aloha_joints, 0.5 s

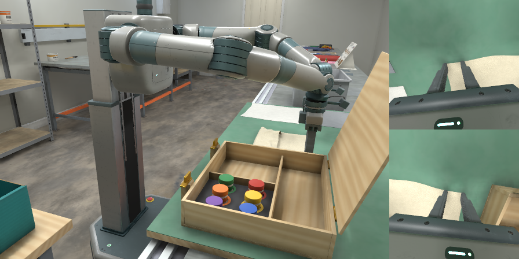R joints 89 18 -106 69 -85 74 -130, 726 -113 13, 0 0 -100, 1 -100 0, 38. L joints 93 16 -114 66 -78 70 -132, 734 113 13, 0 0 -100, 1 -100 0, 37. Torso joints 670. Base. Camera 669 -1105 447, -32 88 -35, 94 34 1
[1.623, 0.274, -1.994, 1.156, -1.354, 1.216, -2.303, 0.29, 1.561, 0.315, -1.855, 1.203, -1.480, 1.293, -2.272, 0.29, 0.670, 0.000, 0.000, 0.000]

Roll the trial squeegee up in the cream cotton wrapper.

[1.618, 0.268, -1.994, 1.149, -1.355, 1.214, -2.303, 0.21, 1.558, 0.308, -1.855, 1.197, -1.481, 1.293, -2.269, 0.21, 0.669, 0.000, 0.000, 0.000]
